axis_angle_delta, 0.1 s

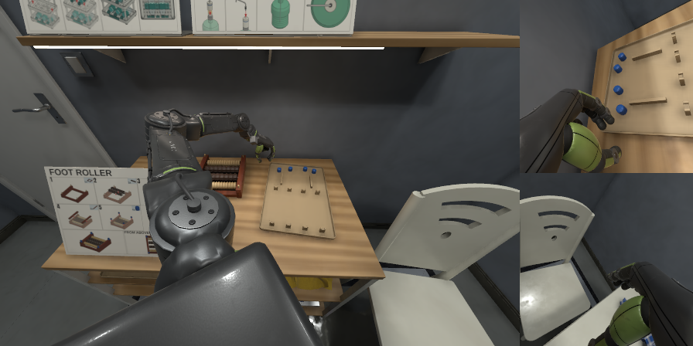R 454 -187 381, 0 0 -100, 100 0 0, 96, tips 15 -12 123, 21 106 124, 4 106 125, -13 107 122, -28 104 102. L 387 642 98, 0 -1 -100, -100 9 0, 31, tips 15 -24 124, 24 -70 126, 7 -70 125, -10 -40 66, -21 -39 60. Base. Head 62 42. Camera 60 76 600, 35 65 -67, 88 -47 0

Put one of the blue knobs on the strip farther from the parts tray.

right position: 0.0 0.0 0.0; rotation: 0.96 -0.24 -0.13 0.1
left position: 4.4 -0.9 -1.0; rotation: 0.05 -0.02 1.00 7.7; gripper: 3.2; thumb: 0.0 0.0 0.0; index: 0.0 0.0 0.0; middle: 0.0 0.0 0.0; ring: 0.0 0.0 0.0; little: 0.0 0.0 0.0
base: 0.0 0.0 0.0
